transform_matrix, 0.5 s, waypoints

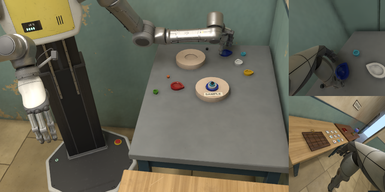R 560 -45 316, 0 0 -100, 100 0 0, 104, tips 9 -10 133, 25 112 135, 7 113 135, -11 113 131. L 42 833 32, 0 0 -100, 61 -79 0, 71, tips 12 -8 134, 26 -95 135, 7 -95 135, -11 -43 71. Base. Camera 1315 80 984, -74 17 -65, 30 95 -9
right matrix: 0.000 1.000 -0.002 0.560 1.000 0.000 -0.001 -0.045 -0.001 -0.002 -1.000 0.316; gripper: 0.104; thumb: 0.009 -0.010 0.133; index: 0.025 0.112 0.135; middle: 0.007 0.113 0.135; ring: -0.011 0.113 0.131
left matrix: 0.794 0.608 0.003 0.042 0.608 -0.794 0.001 0.833 0.003 0.001 -1.000 0.032; gripper: 0.071; thumb: 0.012 -0.008 0.134; index: 0.026 -0.095 0.135; middle: 0.007 -0.095 0.135; ring: -0.011 -0.043 0.071
base: 0.000 0.000 0.000

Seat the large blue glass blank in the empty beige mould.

right matrix: 0.000 1.000 -0.001 0.560 1.000 0.000 -0.001 -0.045 -0.001 -0.001 -1.000 0.316
left matrix: 0.795 0.606 0.002 0.044 0.606 -0.795 0.003 0.831 0.003 -0.001 -1.000 0.029; thumb: 0.011 -0.008 0.134; index: 0.026 -0.093 0.135; middle: 0.007 -0.093 0.135; ring: -0.011 -0.043 0.072
